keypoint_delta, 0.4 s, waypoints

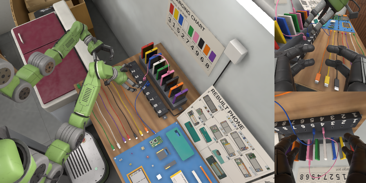R -42 1030 549, 57 78 25, -39 -1 92, 110, tips 18 -62 147, 18 64 147, -18 64 147, -18 -64 147. L -175 1045 661, 67 28 -68, -71 0 -70, 24, tips 18 20 131, 18 -20 131, -18 -20 131, -18 20 131. Base. Camera 1172, -1 91 42, 100 2 0

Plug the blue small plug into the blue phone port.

R540473439437515447559508422t500509500i500483499m500482500r500518500 L485500486462500479479500472t500501500i500500500m500500500r500500500 B500500500
